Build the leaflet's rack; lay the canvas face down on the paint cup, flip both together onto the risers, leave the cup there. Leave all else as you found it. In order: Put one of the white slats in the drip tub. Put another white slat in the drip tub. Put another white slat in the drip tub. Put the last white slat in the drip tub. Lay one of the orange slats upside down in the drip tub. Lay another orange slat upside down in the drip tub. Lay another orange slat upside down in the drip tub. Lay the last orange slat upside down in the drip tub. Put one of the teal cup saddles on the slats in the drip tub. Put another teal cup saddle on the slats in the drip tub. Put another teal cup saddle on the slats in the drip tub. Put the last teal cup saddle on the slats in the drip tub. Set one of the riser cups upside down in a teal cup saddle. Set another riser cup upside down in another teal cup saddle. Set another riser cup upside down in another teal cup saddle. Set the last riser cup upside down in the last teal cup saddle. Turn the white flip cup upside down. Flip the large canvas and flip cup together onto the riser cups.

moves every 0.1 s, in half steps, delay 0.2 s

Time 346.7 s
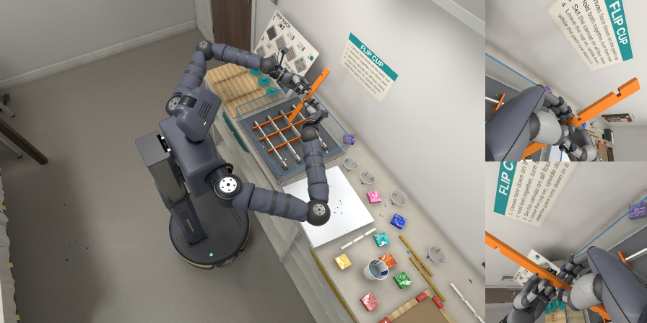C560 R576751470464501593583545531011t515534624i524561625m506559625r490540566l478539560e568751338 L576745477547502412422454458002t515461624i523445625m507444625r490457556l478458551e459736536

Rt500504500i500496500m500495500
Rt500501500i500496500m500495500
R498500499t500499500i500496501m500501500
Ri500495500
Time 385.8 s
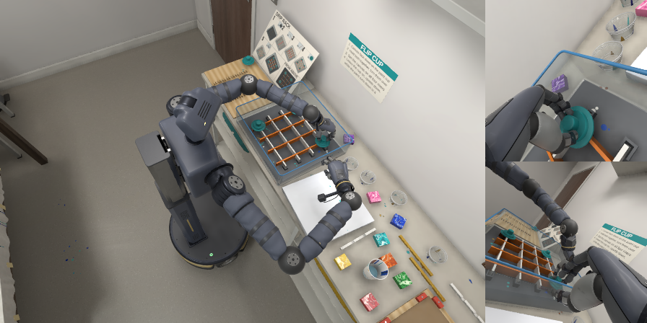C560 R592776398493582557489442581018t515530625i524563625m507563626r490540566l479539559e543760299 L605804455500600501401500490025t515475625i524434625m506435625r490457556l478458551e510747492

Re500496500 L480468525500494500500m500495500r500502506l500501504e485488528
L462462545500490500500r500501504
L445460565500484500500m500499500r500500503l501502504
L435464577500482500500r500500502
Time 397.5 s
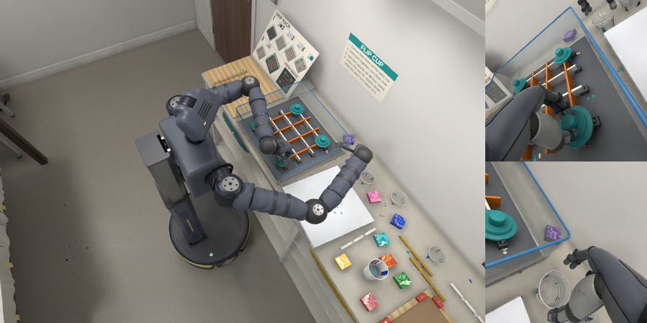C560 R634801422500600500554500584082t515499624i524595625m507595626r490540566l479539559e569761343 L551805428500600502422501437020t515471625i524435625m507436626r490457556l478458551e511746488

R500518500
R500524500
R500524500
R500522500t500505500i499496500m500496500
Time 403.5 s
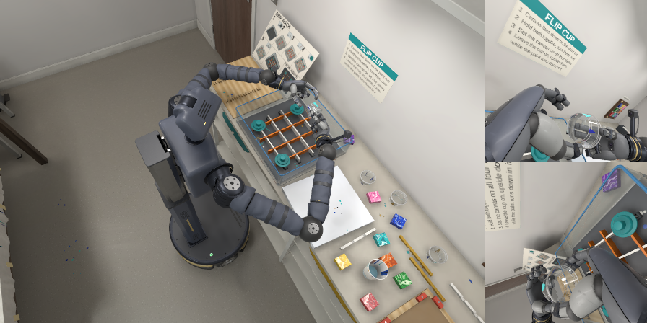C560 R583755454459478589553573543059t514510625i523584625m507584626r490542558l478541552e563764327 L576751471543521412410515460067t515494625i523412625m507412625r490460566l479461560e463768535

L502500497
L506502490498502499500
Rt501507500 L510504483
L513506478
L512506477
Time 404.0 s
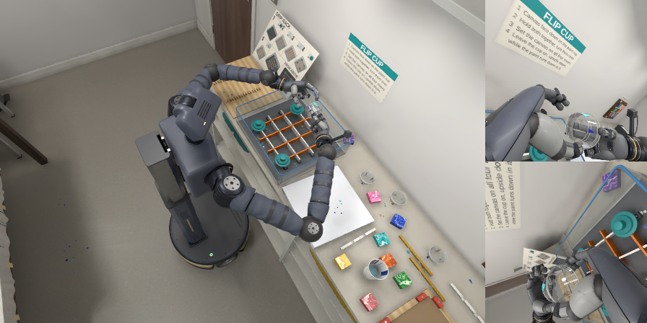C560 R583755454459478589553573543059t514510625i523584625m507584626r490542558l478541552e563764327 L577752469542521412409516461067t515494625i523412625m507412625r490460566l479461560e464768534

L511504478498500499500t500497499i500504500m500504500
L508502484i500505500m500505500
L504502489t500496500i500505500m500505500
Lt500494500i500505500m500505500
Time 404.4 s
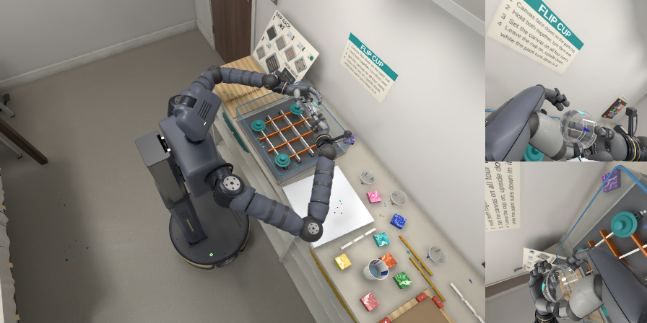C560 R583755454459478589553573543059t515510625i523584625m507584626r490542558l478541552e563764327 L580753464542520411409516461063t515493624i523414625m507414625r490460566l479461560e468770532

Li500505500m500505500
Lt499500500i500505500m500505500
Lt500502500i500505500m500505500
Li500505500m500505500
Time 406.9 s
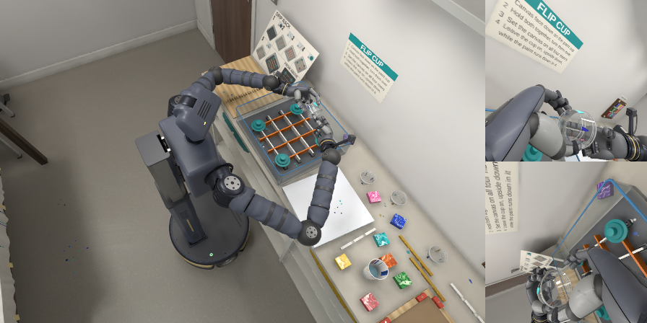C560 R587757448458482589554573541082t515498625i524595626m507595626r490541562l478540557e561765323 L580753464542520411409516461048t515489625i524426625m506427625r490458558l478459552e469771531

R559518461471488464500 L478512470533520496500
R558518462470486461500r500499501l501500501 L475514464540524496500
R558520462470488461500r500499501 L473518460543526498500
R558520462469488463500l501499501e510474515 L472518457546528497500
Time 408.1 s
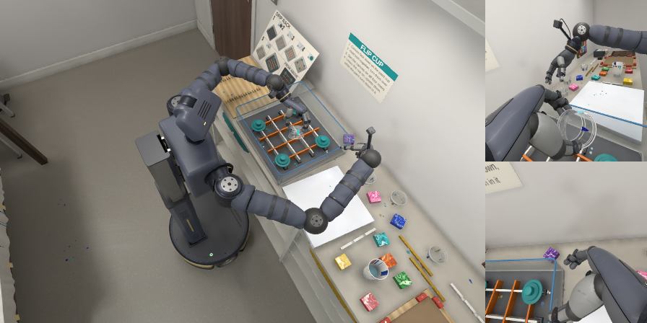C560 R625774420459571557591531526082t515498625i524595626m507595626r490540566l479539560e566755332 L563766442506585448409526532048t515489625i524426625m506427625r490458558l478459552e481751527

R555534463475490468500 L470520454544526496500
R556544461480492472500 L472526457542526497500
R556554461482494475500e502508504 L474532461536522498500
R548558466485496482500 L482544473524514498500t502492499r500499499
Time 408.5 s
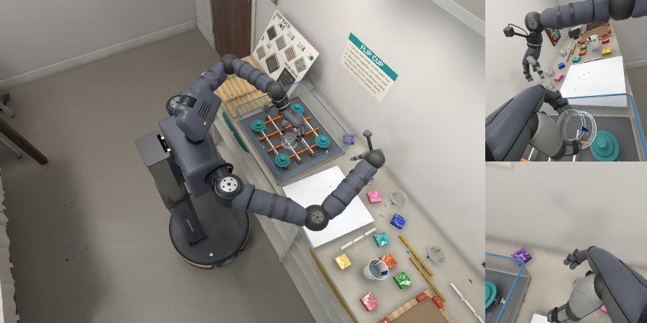C560 R638781411477590537595512530082t515498625i524595626m507595626r490540566l479539560e567754334 L556771433500598478419513557048t515489625i524426625m506427625r490458558l478459552e489743520

R539558474491496488500 L488556486515510498500e513504487
R525558485493498491500 L493564496e509520493
R513548494 L498560499e505528499
R504534498 L500546500e502522501
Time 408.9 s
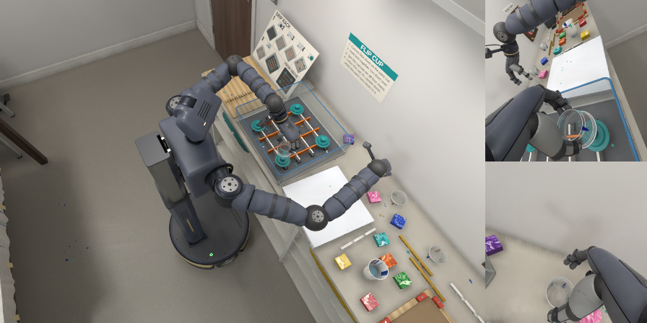C560 R649794403489596526594502533082t515498625i524595626m507595626r490540566l479539560e567757336 L552781427500600499427501568048t516489624i524426625m506427625r490458557l478459552e494740514

R498522499 L500528500t499492500
R498508499 L500514500
hold
hold
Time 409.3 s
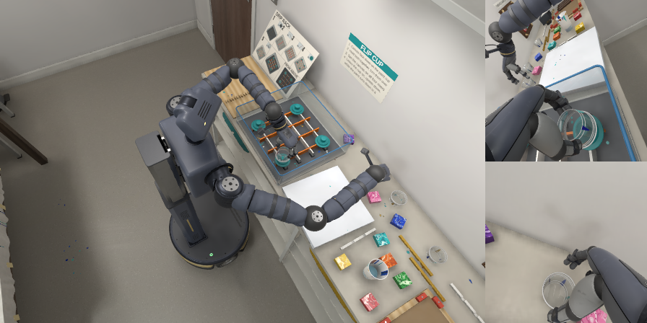C560 R651802402491597524594501533082t515498625i524595626m507595626r490540566l479539560e567760336 L552791427500600500427501568048t516489624i524426625m506427625r490457557l478459552e495744514

hold
R500504500 L500504500
R501510498 L500512500
R503516499 L500520500
R503522499499498497500 L502526501
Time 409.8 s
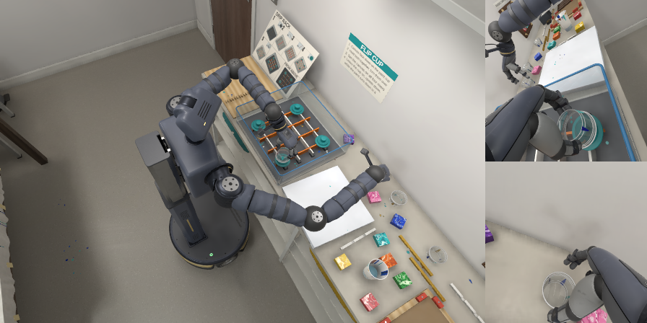C560 R651802402491597524594501533082t515498625i524595626m507595626r490540566l479539560e567761336 L552792427501600499427501568048t515489624i524426625m506427625r490457557l478459552e495745514

R501526498 L502528501
R501522498500500500500t500503500i500497500m500496500 L500526500
R500516500i500496500 L498518499
R499510502t500503500i500496500m500496500 L498510499499500502500
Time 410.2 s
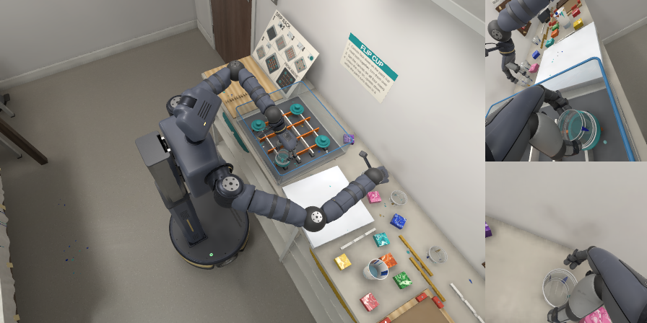C560 R651807402492597524594500534082t515498625i524595626m507595626r490540566l479539560e567763336 L552797427500600499427501568048t515489624i524426625m506427625r490457557l478459552e495748514

Rt500503500i500496500m500495500
Rt500503500i500496500m500495500
Rt500503500i500496500m500495500
Rt500503500i500496500m500495500
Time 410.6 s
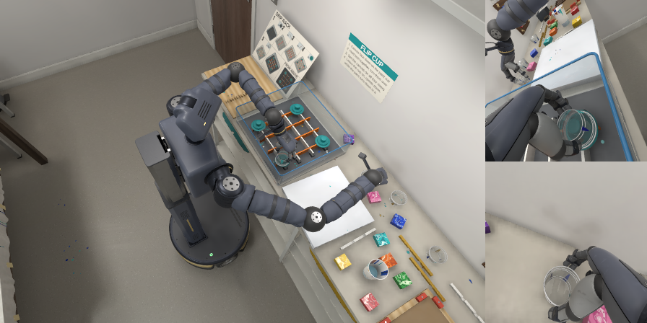C560 R652810402491597524594500534073t515502625i524591626m507590626r490540566l479539560e567764336 L552800427500600499427500568048t515489624i524426625m506427625r490457557l478459552e495750514

Rt500503500i500496500m500495500
Rt500503500i500496500m500495500
Rt500503500i500495500m500495500
Rt500498500i500495500m500499500
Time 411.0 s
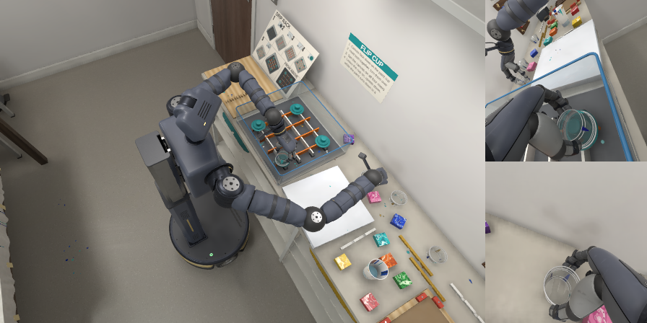C560 R651810402491597524594500534064t515506625i524585626m506583626r490540566l479539560e567764336 L552800427500600499427500568048t515489624i524426625m506427625r490457557l478459552e495750514

Rt500499500i500501500
Rt500505500i500499500m500498499l500500499
Rt501510500m500496499r500500497l500500497
Rt500507500i500497500
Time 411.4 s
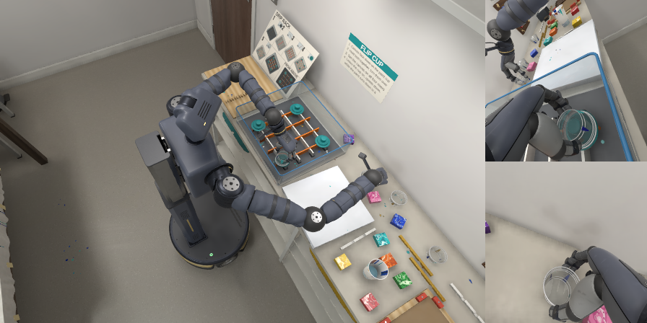C560 R651810402491597524594500534062t515504625i524582626m506581626r490540566l479539560e567764336 L552800427500600499427500568048t515489624i524426625m506427625r490457557l478459552e495750514

Rt500506500i500496500m500495499r500500497l501500497 Lt500494500i499503500m500502500
R500494500t500506500i500495500m500494499r500500497l501501497 Lt500498500i500501500m500501500
R500484500 L500498500t500501500i500499500m500499500
R500464500t500507500r500500497l500500498 Lt500502500i500498500m500498500
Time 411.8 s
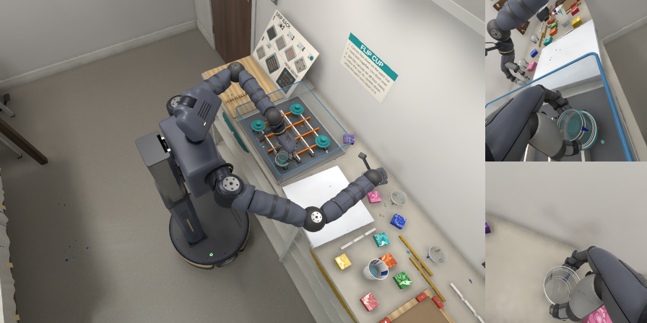C560 R652810402491597524594500534059t515507625i524582626m506581625r490540563l479539557e567764336 L552800427500600499427500568048t515489624i523426625m506427625r490457557l478459552e495750514

R497446501i499497500l500501498 L500496500t500503500i500497500m500497500
R495428501504502505500e502464497 Lt500504500i500496500m500496500
R492416505508504510500r500501499 L499496502t500506500i500489500m500488500r500500503l500501502
R488412509514508515500 L499490502t500502500r500500504l501503503
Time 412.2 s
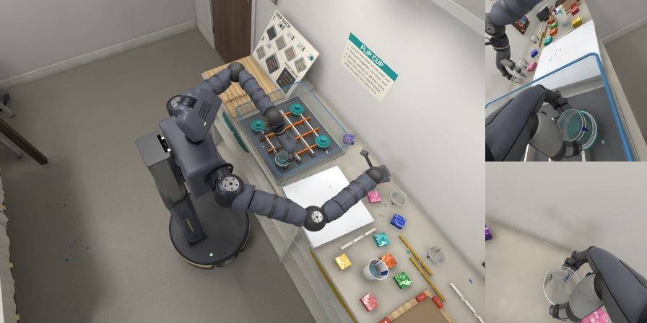C560 R651802402491597524594500534059t515507625i524581626m507580625r490540560l479540554e567761336 L552800427500600499427500568053t515492625i523423626m506424625r490457557l478459552e495750514

R480414514522512522500 L500482500r500501504l501502504
R475420515526514527500r499501499l500501499 L500466500497498501500r499500503l501502503
R468430518528516531500 L499448502492494502500t500499500r500502504l500500502
R459444525530516532500 L505432508485490502500l500500502e485474514
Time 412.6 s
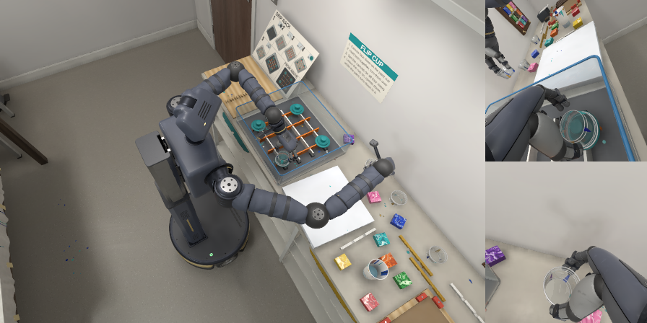C560 R648783404482592536596507528059t515507625i523581626m507580625r491541559l479541553e568754337 L552797427500600499427501568067t515495625i523413626m507413625r490458561l479461555e495749514

R454460530532518533500 L510426515478486505500r500501503
R447474534532518536500 L521432527470480508500l500500502
R442484538532516536500 L533444538464476509500
R441486539532518536500 L542456551461472511500
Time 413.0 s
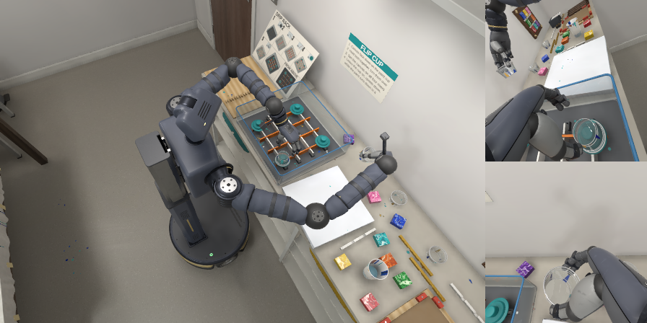C560 R639770411468575558595525520059t515507625i523581626m507580625r490541558l478542552e567752335 L553783428498599488422506562067t515495624i523413626m507413625r490460565l479461558e492744517

R440486538532518536500e486514466 L543462556459470510500
R440486538533518534500e484514465 L540466557457470509500
R437486539533518534500e483518466 L536466557457472509500
R439486540533518534500e482518468 L536468557457472509500
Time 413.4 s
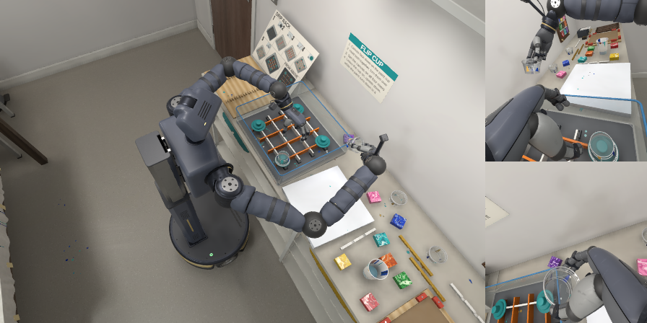C560 R626765420461548578588546516058t515507625i523581626m507580625r490541558l478542552e564756328 L562772438496591459410515542067t515495624i523413626m507413625r490459566l478461559e486749523

R440486538532516536500 L536468557457472509500
R439486540532516536500 L533468557458470512500
R438486542533518534500 L531468556459470510500
R438488542533518534500 L533468555457472509500
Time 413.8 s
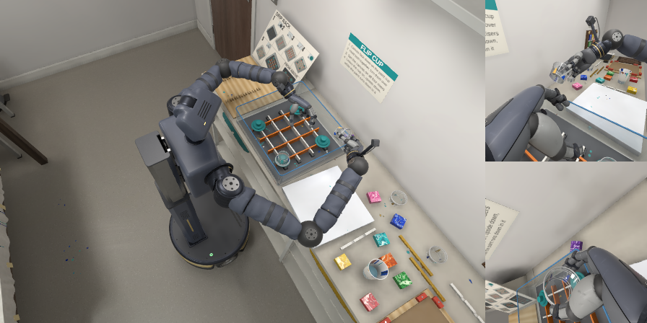C560 R612761429464517592575563518058t515507625i523581626m507580625r490541558l478542552e561760320 L570764449502573431403518515067t515495624i523413626m507413625r490459566l478461559e480756528

R438488542530518535500 L533468555457472509500
R441488539530518532500 L532470545459472510500e486504508
R446488535527516528500 L529476534462472510500
R459490525522510522500 L524480510465476507500
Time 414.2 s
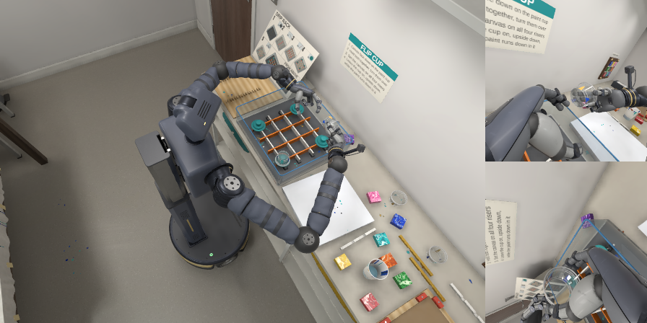C560 R599757439477486596560576526058t515507625i523581626m507580625r490541558l478542552e558762317 L578756461515547413401511489067t515495624i523413626m507413625r490459566l478461559e476761530

R475494515514506515500e502494501 L519486488473480507500
R489498507 L514492480481486505500
L509496482489492503500
L503500488495498501500
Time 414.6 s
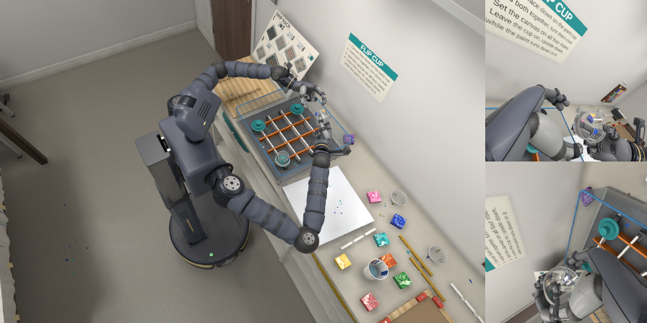C560 R590754445490467594550580533058t515507625i523581626m507580625r490541558l478542552e558761316 L584751464529525408405499469067t515495624i523413626m507413625r490459566l478461559e475759531

hold
hold
hold
B499500499
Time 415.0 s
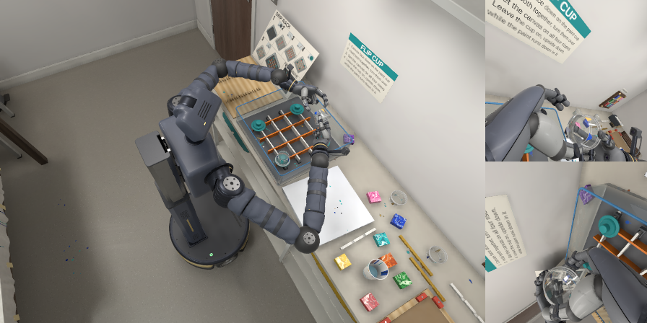C560 R590754445490467594549580534058t515507625i523581626m507580625r490541558l478542552e558761316 L585750461532520407406496466067t515495624i523413626m507413625r490459566l478461559e475758530

Ri500497500m500496500r500501499 B495500493
B487500482
B478501469
R495496492 L495496492 B469501456
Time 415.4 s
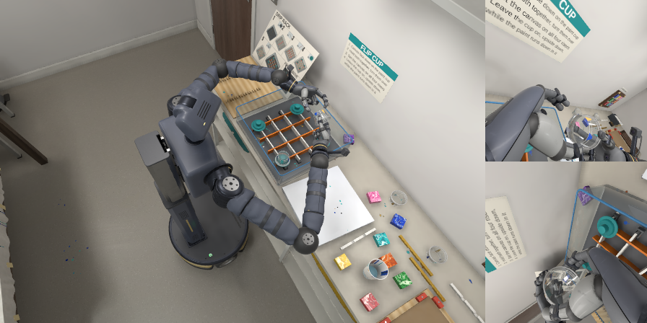C560 R590755443491467594549580533059t515507625i523581626m507580626r490542557l478542552e557761315 L585750459531520407405496468067t515495624i523413626m507413625r490459566l478461559e476758530

R495496490 L495496490 B461502447
B455502439
R497498498 B451503433
L497498501 B448504428
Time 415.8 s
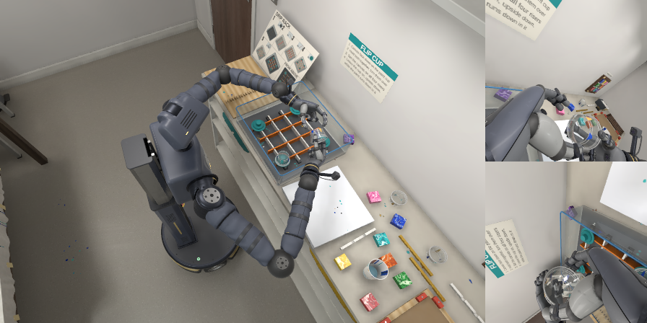C560 R580754414505467594554580525058t515507625i524581626m507580626r490542557l478542552e533761296 L578750432517520404402496482067t515495624i523413626m507413625r490459566l478461559e480758519

B446504426
L498498499 B445504428
B447504430
B451503434
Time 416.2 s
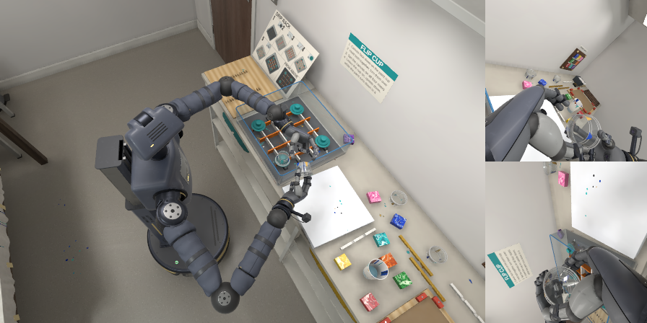C560 R558754375526467591558580513059t515507625i524581626m507580626r490542557l478542552e487761271 L560750392495520402400496504067t515495625i523413626m507413625r490459566l478461559e484758500

B456503441
B462502449
B470502459
R502500504 L504502505 B478501471
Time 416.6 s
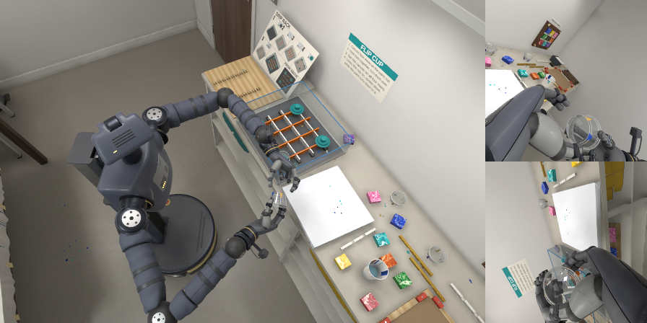C560 R531754344543467584560580501059t515507625i524581626m507580626r490542557l478542552e439761256 L536750361476520405403496524067t515495624i523413626m507413625r490459566l478461559e483758481

B487501483
R508502507 L506502506
B507501495
B518500490
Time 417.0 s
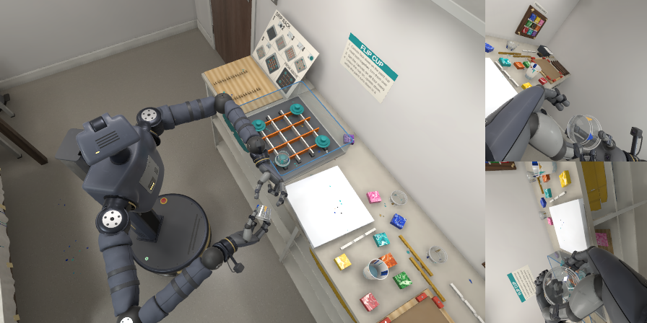C560 R518754335550467580560580496059t515507625i524581626m507580626r490542557l478542552e415761253 L525750351469520407405496531067t515495624i523413626m507413625r490459566l478461559e481758473

B529500482
B538500476
R503504495 B546499472
R502502497 L504502498 B553499468
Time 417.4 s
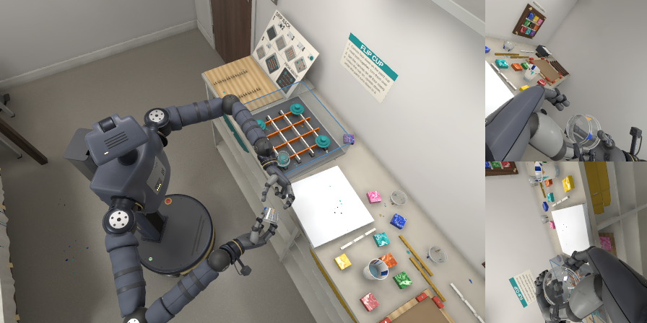C560 R527754331552467579559580495059t515507625i524581626m507580626r490542557l478542552e420761252 L533750347467520408406496533067t515495624i523413626m507413625r490459566l478461559e490758470

B558498467
B563498466
B565498465
B566498465
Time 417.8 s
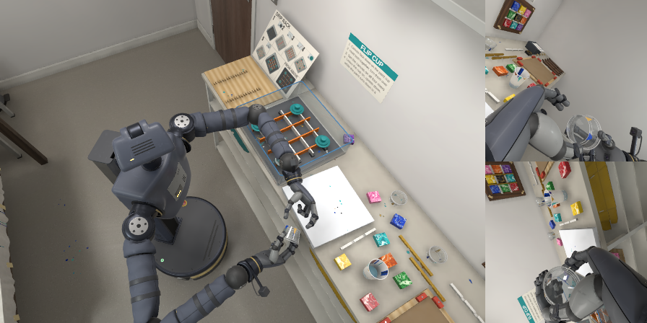C560 R544754313559467574559580489059t515507625i524581626m507580626r490542557l478542552e430761245 L553750328458520411409496542067t515495624i523413626m507413625r490459566l478461559e519758456

B565497465
B562497467
B557498471
B550498476
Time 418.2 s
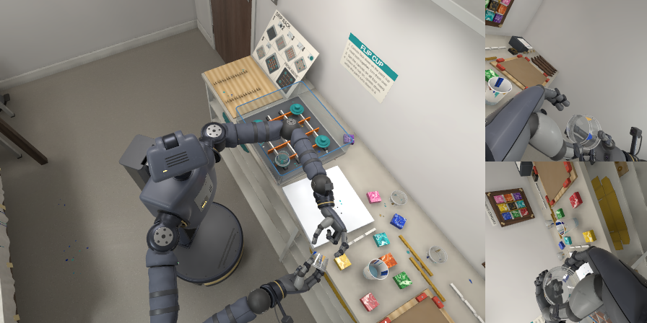C560 R564754290566467567557580483059t515507625i524581626m507580626r490542557l478542552e443761234 L574750304449520416414496551067t515495624i523413626m507413625r490459566l478461559e554758435

B543498479
B534499483
R496498502 L496498502 B524499490
B514499494
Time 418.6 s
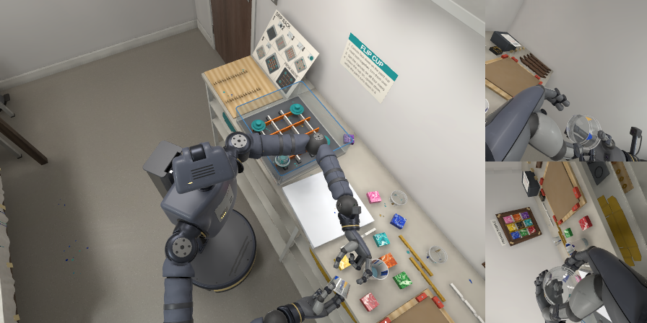C560 R577754272571467562556580479059t515507625i524581626m507580626r490542557l478542552e453761225 L588750285443520421419496558067t515495624i523413626m507413625r490459566l478461559e579758416

B505499500
B500499508
B500499518
B501499528
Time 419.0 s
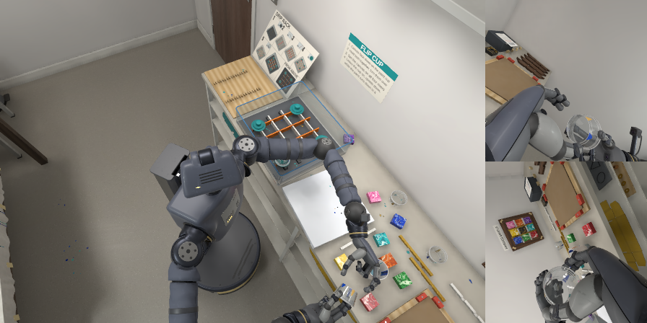C560 R581754268572467561555580478059t515507625i524581626m507580626r490542557l478542552e456761222 L592750281442520421419496559067t515495624i523413626m507413625r490459566l478461559e587758411

R506502501 L505502503500498500500 B502499538
R505500503 B503499546
B503499554
B503499561
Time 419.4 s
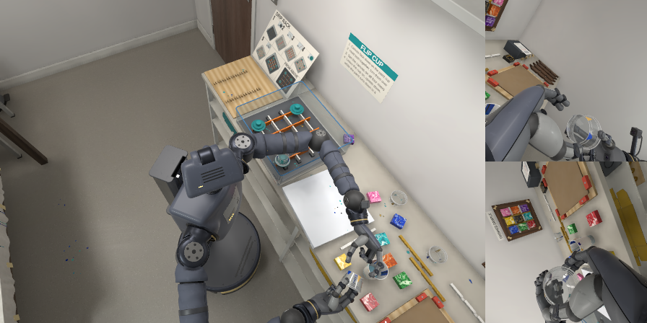C560 R590754280566467568557580484059t515507625i524581626m507580626r490542557l478542552e468761222 L599750294450520416414496550067t515495624i523413626m507413625r490459566l478461559e583758421

L499498502 B504499567
R501500503 L501500503 B504499572
B504499576
B505499579
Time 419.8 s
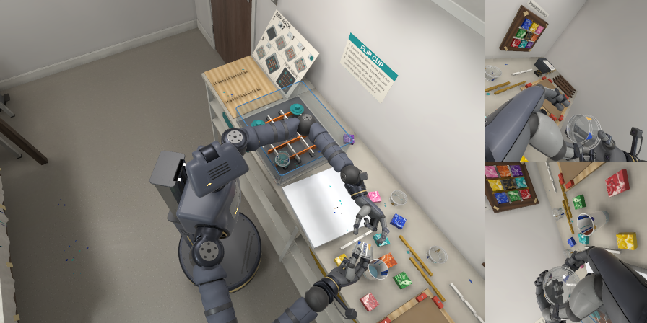C560 R604754305552467579559580495059t515507625i524581626m507580626r490542557l478542552e495761225 L611750321467520408406496533067t515495624i523413626m507413625r490459566l478461559e571757441

B505499580
B504499580
B504499578
B505499575
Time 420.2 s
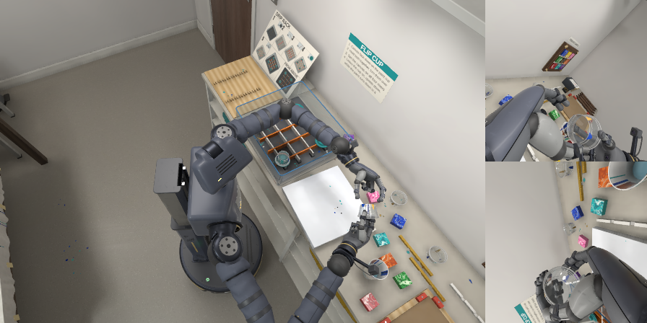C560 R616754340531467589559580509059t515507625i524581626m507580626r490542557l478542552e528761236 L619750357490520403401496509067t515495624i523413626m507413625r490459566l478461559e552758464

B505499571
B504499566
B504499559
B504499551
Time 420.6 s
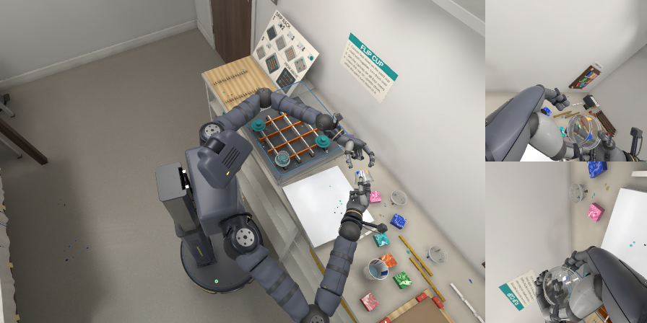C560 R619754374511467594555580522059t515507625i524581626m507580626r490542557l478542552e557761253 L617750391512520403401496487067t515495624i523413626m507413625r490459566l478461559e528758481

L499498497 B503499543
B502499534
R499500497 B502499523
R500498496 L500500496 B502499512
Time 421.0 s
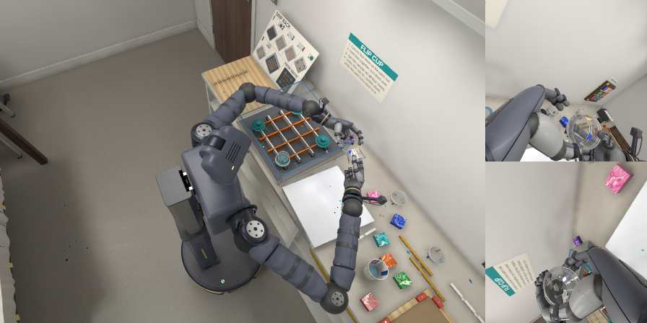C560 R616754396497467594551580530059t515507625i524581626m507580626r490542557l478542552e574761269 L613750413526520406404496472067t515495624i523413626m507413625r490459566l478461559e509758489

R501500494
L502500497
hold
hold
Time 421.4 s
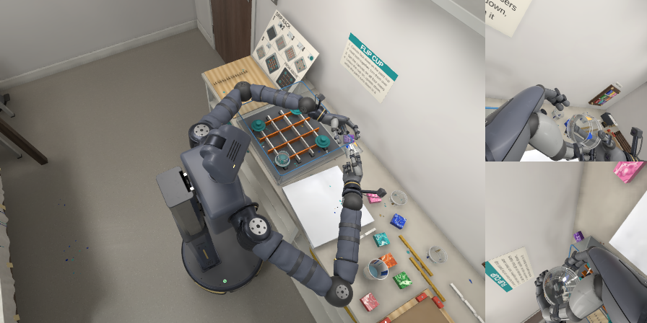C560 R616754401494467594550580532059t515507625i524581626m507580626r490542557l478542552e579761274 L611750418529520407405496469067t515495624i523413626m507413625r490459566l478461559e504757491

hold
hold
L501502494 B500500500
L503502488
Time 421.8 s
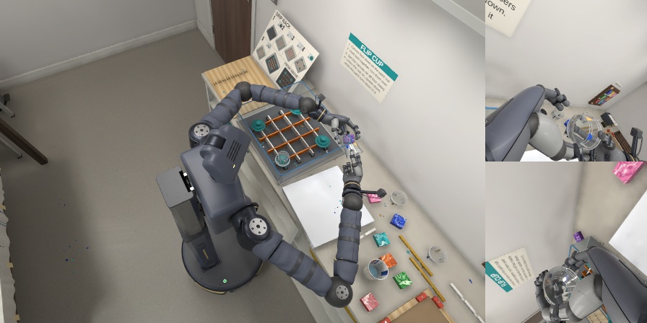C560 R615754401494467594550580532059t515507625i524581626m507580626r490542557l478542552e579761274 L611750417529520407405496469067t515495624i523413626m507413625r490459566l478461559e504757491

L504504481500498500500
L507506476
L508506472
L507506474497500501500t500496500i500504500m500504500
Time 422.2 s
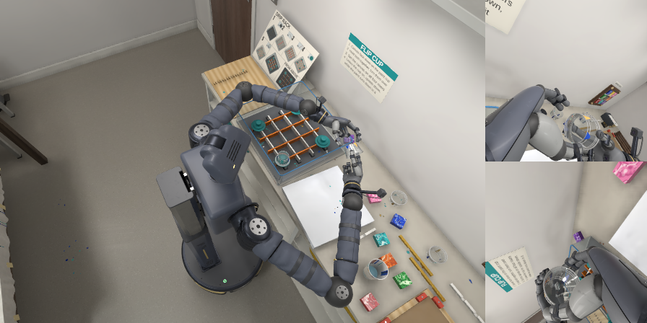C560 R615754401494467594550580532059t515507625i524581626m507580626r490542557l478542552e579761274 L612751414530520407405496469067t515495624i523413626m507413625r490459566l478461559e505757490

L504504481m500505500
L503502490t500496500i500504500m500505500
Lt500496500i500504500m500505500
L500500500t500501500i500505500m500505500
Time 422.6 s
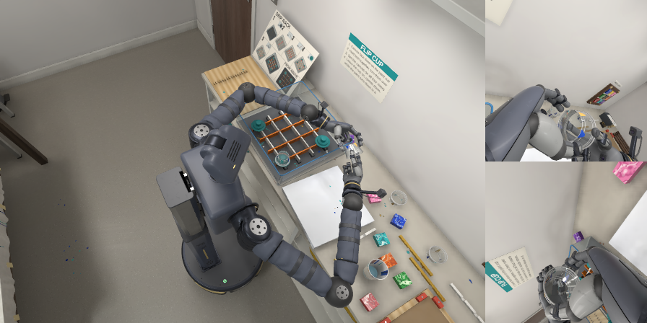C560 R616754401494467594550580532059t515507625i524581626m507580626r490542557l478542552e579761274 L614752409530519407405495469060t515491625i523416626m506417625r490459566l478461559e508756488

Lt500501500i500505500m500505500
Li500505500m500505500
Li500505500m500505500
Li500505500m500505500
